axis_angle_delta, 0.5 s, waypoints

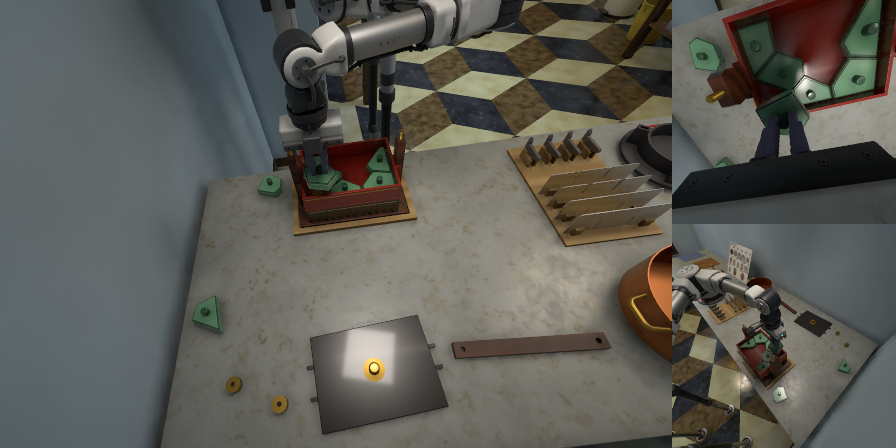R 624 -92 172, 2 0 -100, 1 100 0, 14. Base. Camera 1078 -57 623, -56 -2 -83, 9 99 -9

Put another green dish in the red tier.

position: -10.0 4.0 -1.3; rotation: 0.02 0.04 -1.00 12.7; gripper: 0.0
base: 0.0 0.0 0.0
